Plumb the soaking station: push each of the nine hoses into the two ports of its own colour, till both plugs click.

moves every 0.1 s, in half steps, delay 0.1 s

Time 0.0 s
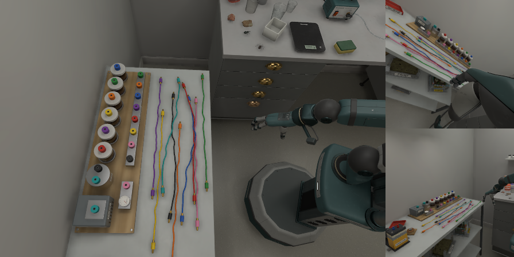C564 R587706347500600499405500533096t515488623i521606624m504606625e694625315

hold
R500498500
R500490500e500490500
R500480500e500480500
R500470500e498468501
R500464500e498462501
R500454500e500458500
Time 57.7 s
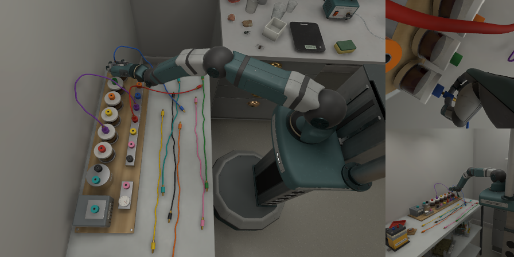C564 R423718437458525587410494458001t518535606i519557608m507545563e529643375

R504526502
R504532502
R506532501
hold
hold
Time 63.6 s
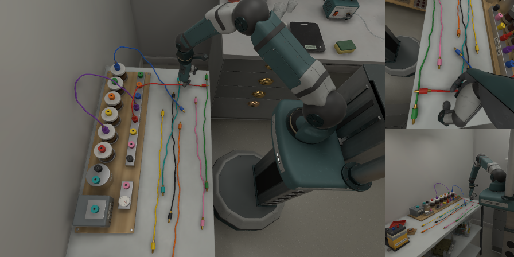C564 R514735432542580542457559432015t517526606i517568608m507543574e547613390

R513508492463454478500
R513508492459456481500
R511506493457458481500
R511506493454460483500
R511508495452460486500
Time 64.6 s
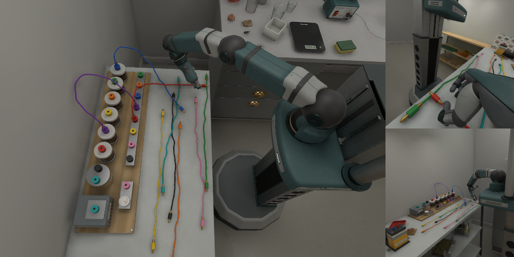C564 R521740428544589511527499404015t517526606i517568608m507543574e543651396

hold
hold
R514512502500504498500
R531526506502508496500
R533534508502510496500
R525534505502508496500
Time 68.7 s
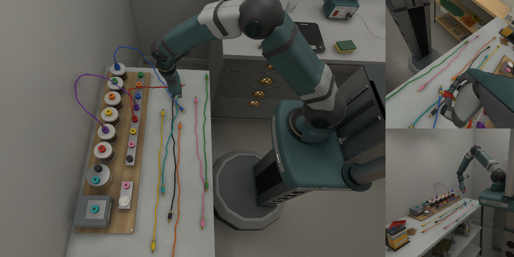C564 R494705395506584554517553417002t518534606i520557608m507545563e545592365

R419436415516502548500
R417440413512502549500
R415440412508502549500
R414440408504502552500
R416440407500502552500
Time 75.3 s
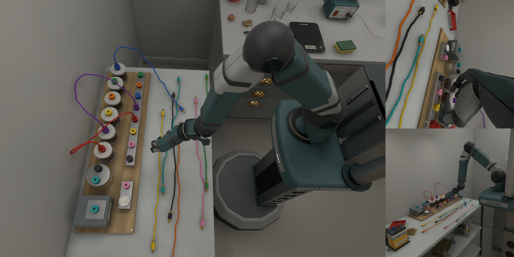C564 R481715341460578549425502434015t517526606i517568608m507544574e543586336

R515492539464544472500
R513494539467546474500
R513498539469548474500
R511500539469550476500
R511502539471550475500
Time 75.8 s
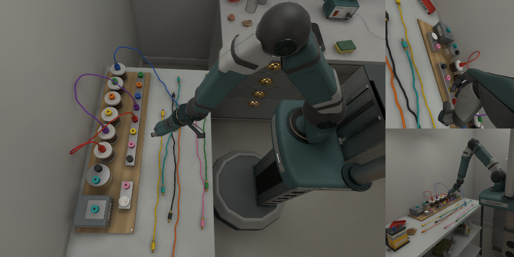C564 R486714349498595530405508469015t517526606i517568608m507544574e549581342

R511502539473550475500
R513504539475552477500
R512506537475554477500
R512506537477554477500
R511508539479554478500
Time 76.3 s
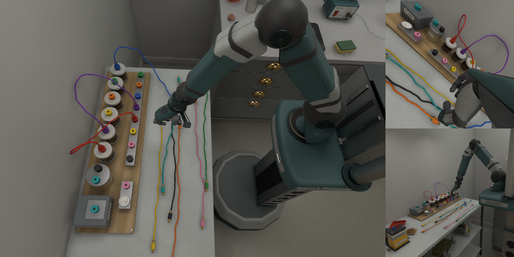C564 R490715357526596501404526511015t517526606i517568608m507544574e550581348

R511508539481554478500
R512510537483554476500
R512510537483556476500
R512510537485556478500
R512510537487556477500
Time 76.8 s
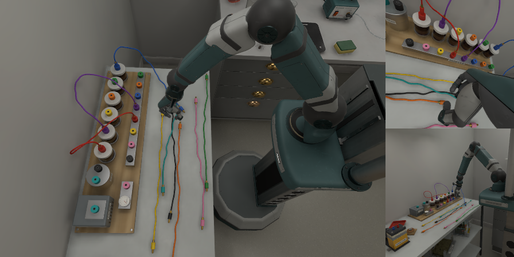C564 R494717365538587468428549549015t517526606i517568608m507544574e547585355

R512512535489556475500
R510512533491556475500
R510512533493556475500
R512514533493556473500
R512514533495556472500
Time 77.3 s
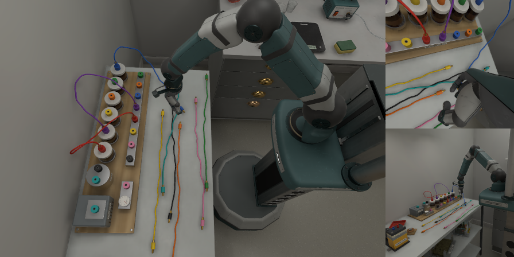C564 R497720373533575442472566570015t517526606i517568608m507544574e543592363

R510514531497554472500
R510514531498554470500
R510518529500554468500
R510520529502552468500
R510520529504552467500
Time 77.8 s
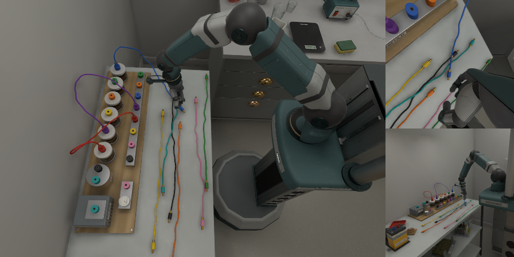C564 R499724381519566428527567569015t517526606i517568608m507544574e539602371

R509520527506550465500
R507522525508550463500
R505522524508544463500
R504514514505528475500
hold
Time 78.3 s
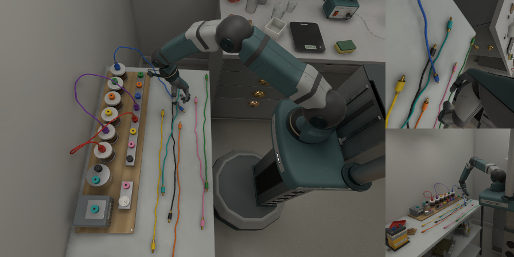C564 R501729388508566426572548551015t517526606i517568608m507544574e536617378

hold
R500500498
R500502500502502498500
R501510506504518483500
R504518514510532467500
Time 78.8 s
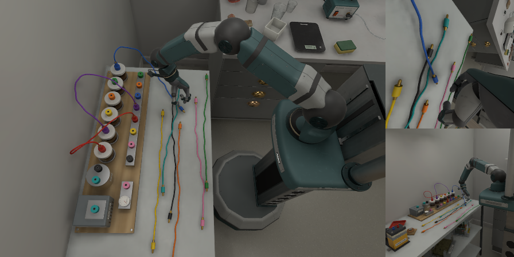C564 R501729389508567426575545548015t517526606i517568608m507544574e535619378

R504526518513540458500
R504532516515538456500
R503538512512526466500
R503538508508516481500
R502526504
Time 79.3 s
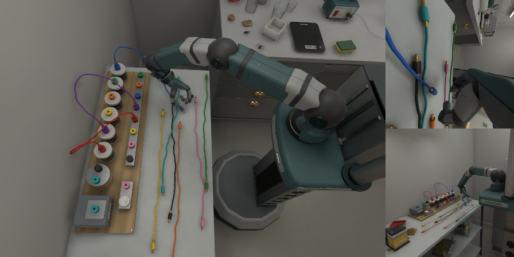C564 R502737392510572431596512526015t517526606i517568608m507544574e532639381

hold
R500500500500500500500
hold
hold
R496522498506498513500
R494542497511496525500
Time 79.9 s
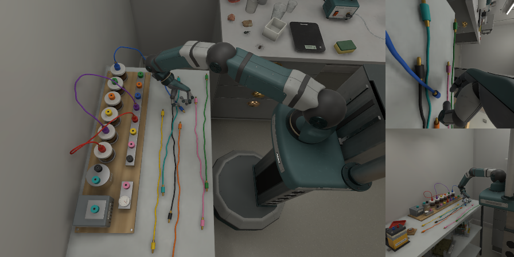C564 R502740393510573432597510524015t517526606i517568608m507544574e532644381

R494542497508496519500
R496532498
R498518500502500502500
hold
hold
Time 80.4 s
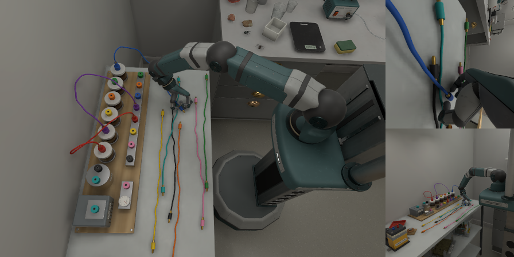C564 R501748392503577436594519527015t517526606i517568607m507544574e532642381

Rt501504500i501496500
hold
hold
Rt500502500i500496501
Rt500502500i500496501
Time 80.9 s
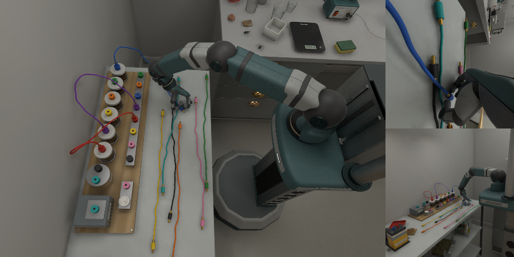C564 R501748392502577436594519527010t518529606i518565607m507544574e532642381

Ri500496501
Rt500503500i501495500
Rt500501499i500498499
Rt501507496i502493496m500500498
Rt501512493i502488493m500500497
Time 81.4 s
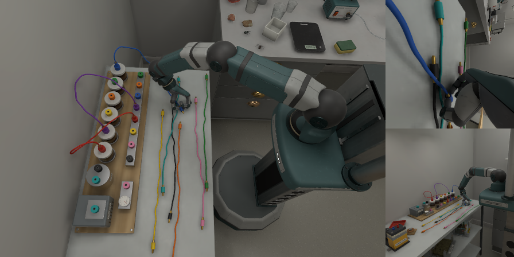C564 R501748392502577436594519527006t518532606i518561608m507544574e532642381

R500502502t502513493i503487493m500500497
Rt502514494i503486493m500500497
Rt501513495i502487494m500500497
Rt501514493i501486492m500500497
Rt501513493i503487493m500500497
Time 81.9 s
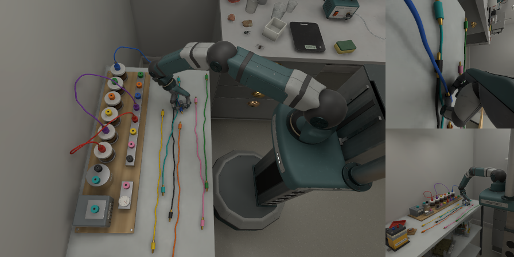C564 R500748392502577437594519527003t518534606i518559607m507544569e532642380

Rt501515492i503486492m500500497
Rm500500497
R497496504t502516491i500485491m500500497
R495468505t502516491
R488438503501496510500t502514492i503487493m500501498
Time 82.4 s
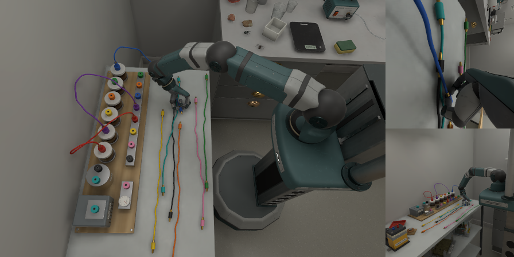C564 R500748392503577436594519527003t517534607i518558607m507544565e532642380

R479414507505490522500t501510494i502491495m500501498
R469402508508486535500t500508496i501494497
R464400506514480547500t501509495i502492496
R459402507516476552500t500508496i501493497
R455406507518476552500t501505498
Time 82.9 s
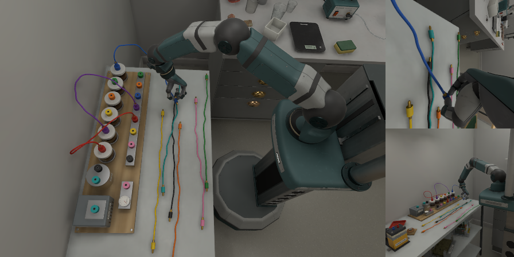C564 R493727394490580441584539538000t518537605i519555606m507545562e536615377

R449410510520474550500t500504499i500496499
R449418510522476546500t500500503i500499503m499499512
R466448506514484529500t500501503
Rt500502502
R498502502500500502500t500502499i500498499m500500503
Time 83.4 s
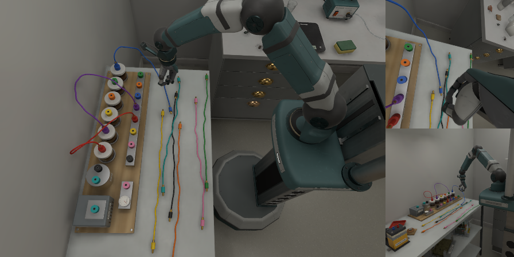C564 R481706396468580450554559560000t518539606i519552608m506543571e546592369

Rt501506496i501493496m500500498
Rt500502498i500497498m500500497
R500500500500500500500m500500497
R500504500m500500497
R500516500m500500497e500514500
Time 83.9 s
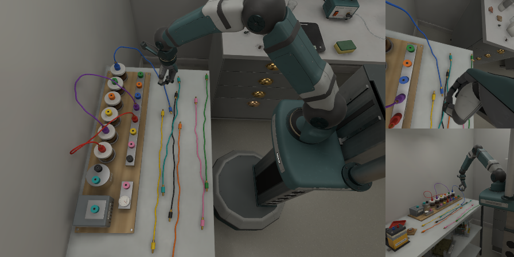C564 R481706397468580450553559561000t517540606i519551608m506544571e547592369

R500530500t500501499e500530500
R500540500e500542500
R500540500i500499499e502542500
R500530500e502532500
hold
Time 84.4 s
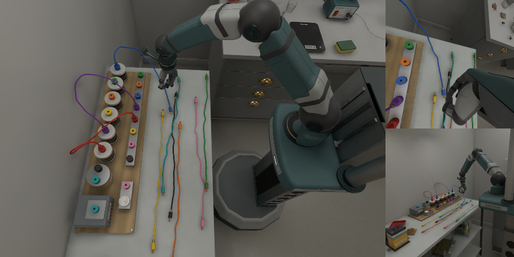C564 R481714397468580450553559561000t517540606i519551607m506544568e547600370

hold
hold
hold
R503514496497518488500
R505526493493534475500t501500500i500501500m500500501
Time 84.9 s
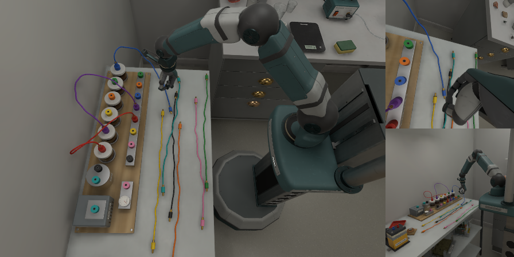C564 R481715397468580450553559561000t517540606i519551607m506544568e547601369

R505534493492544467500t500494501i499508500m500500502
R505536493494546464500t500490501i498513500m500499504
R509542491497546462500t500489500i499513500m500499504
R511548489499546460500t500493500i499508500
R509552489503544457500m500500502
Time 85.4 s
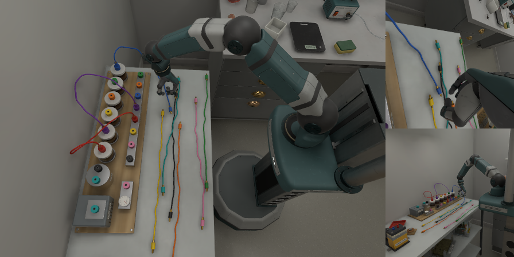C564 R483724395474586457585542532007t517531607i518563607m506543572e538614372

R509550489505542457500m500501502
R509546491509540457500
R507540491511536458500i500499500
R507540493508524469500
R507538493506514481500
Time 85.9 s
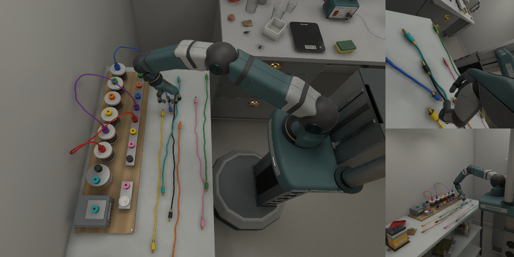C564 R486736393495595468600505498012t518528606i517566607m506543574e529639373

R506524497
hold
hold
hold
R500500500
R500504500498498500500
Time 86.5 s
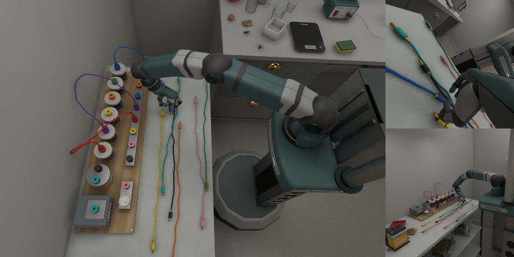C564 R487741392501596471600496492012t518528607i518566607m506543574e528648373

R498522504488490499500
R497540508478482501500
R499544506482484500500
R500534502
R500518498
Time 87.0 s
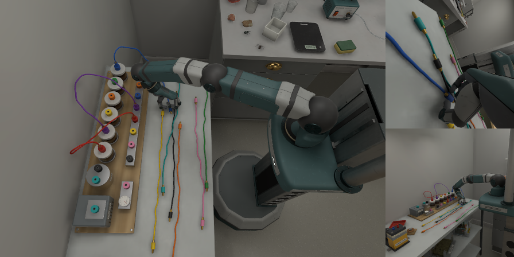C564 R487749393504592460600496502012t518528607i518566607m506543574e529661374

Ri500500501
hold
hold
Ri500500502
Rt500505500i499501502
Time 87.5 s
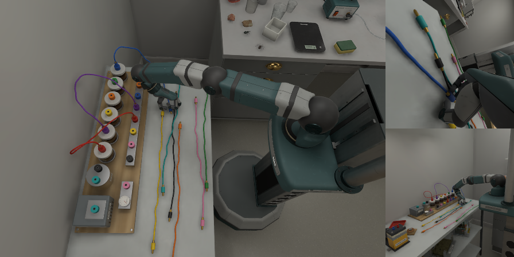C564 R487749392504592461600496502012t518528607i518566606m506543574e529664374

Ri499501501
hold
Rt500502500i500501501
hold
Rt500499500i500502502
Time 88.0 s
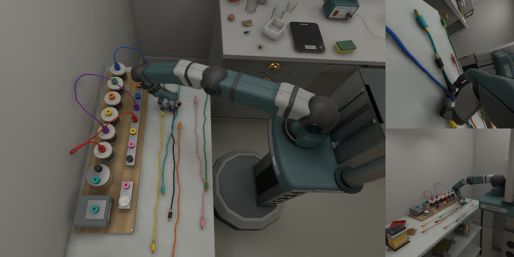C564 R487749392504592461600496502007t518533607i518567606m506543574e529664374

Rt500500498i500498500m500500499
Rt501506496i501492498m500500497
Rt501512493i502487495
Rt500501501i499503502m500500501
Rt500497502i500500502
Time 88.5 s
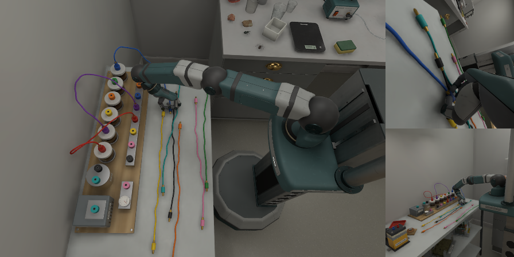C564 R487749392505592461600496502002t518537604i518564605m506543572e529664374

Rt501503499i501494499m500500499
Rt501510494i502488496m500500497
Rt501513493i502486495
Rm500500497
Rm500500497
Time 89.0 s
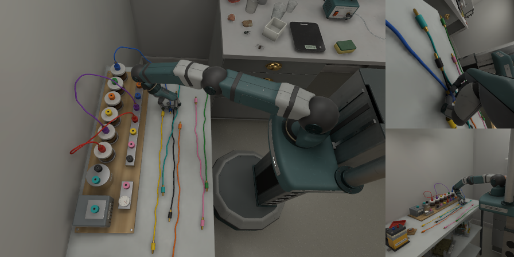C564 R487749392504592461600496502001t519537604i518564606m506543571e529664374

R498502500500500500500m500500497
Ri503486494m500500497
Rt501512493m500500497
hold
R500504502i502486493m500500497
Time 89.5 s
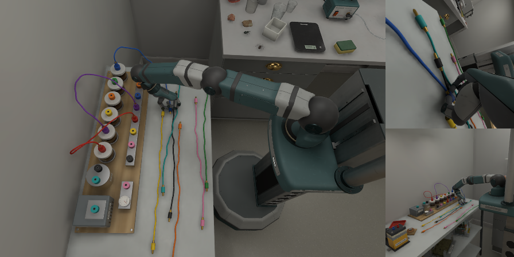C564 R487749392505592461600495502001t519537605i519563607m506543566e529664374

hold
Rm500501498
Rt500508495i501489495m500500502
Rt499500500i500496499m500500506
Rt499492501i499502501
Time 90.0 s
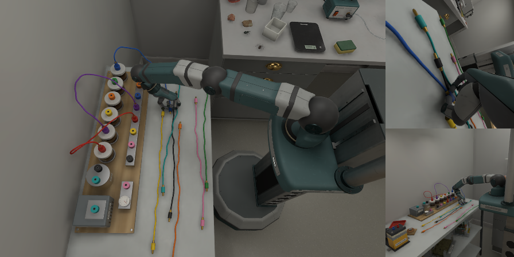C564 R487749392505592461600495502001t519537605i519563607m506544564e529664374

Rt499491501i499503501m500500506
Rt499491502i499504502m500500506
Rt500496501
R502510500t500499500i499504502
R502516498500498502500i499504502
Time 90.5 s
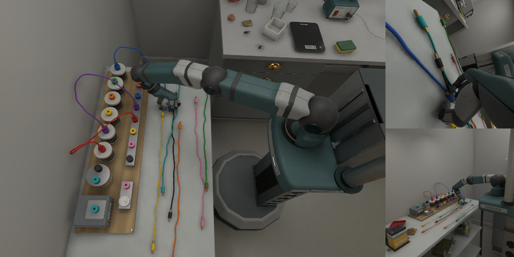C564 R487749392505592461600496502011t517528607i518564607m506543574e529664374

R504516498
Ri499504504
Ri499505505
hold
Rt500505501i499501505
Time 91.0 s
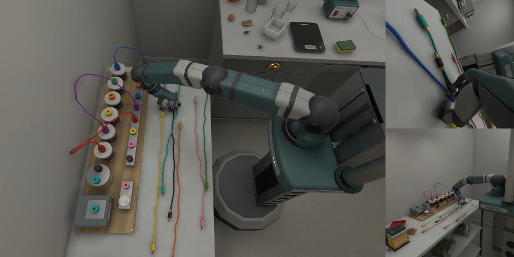C564 R487749392504592461600496502011t518528606i518564605m506543574e529664374

Rt500505500i499499503
Ri500498503
Rt500503500i499503502
hold
R500514502t500502500
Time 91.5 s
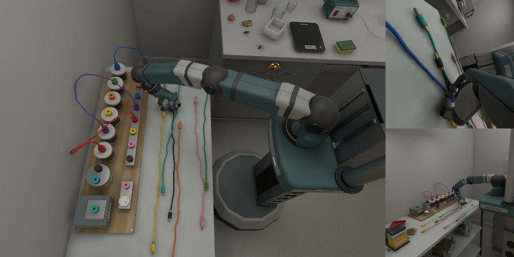C564 R487749392504592461600496502005t518533606i518563605m506543574e529664374

Rt500498500i499501503
Rt500503498i500496501m500500498
Rt501508495i501491498m500500497
Rt502513492i502487496m500500497
Rt502512494m500500497
